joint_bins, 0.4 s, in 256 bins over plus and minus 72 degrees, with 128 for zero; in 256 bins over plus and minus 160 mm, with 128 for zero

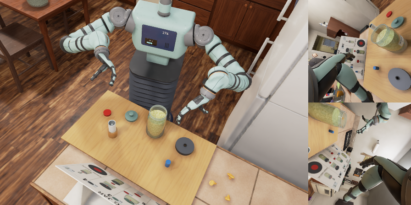R joints 50 55 -22 130 57 -71 -1, 516 -143 1239, 90 -10 -42, 22 95 24, 81, tips 13 -10 103, 18 89 104, 3 90 105. L joints 52 60 -18 106 102 -100 15, 524 260 1157, 26 20 -95, -62 79 -1, 81, tips 11 31 89, 18 -110 90, 3 -111 91. Torso joints 318. Base. Camera 1126 164 1930, -63 -8 -77, -24 97 10

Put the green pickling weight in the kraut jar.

144 123 115 126 177 103 151 255 128 128 128 128 128 128 128 128 128 128 128 128 128 128 128 128 255 128 128 128 128 128 128 128 128 128 129 128 128 128
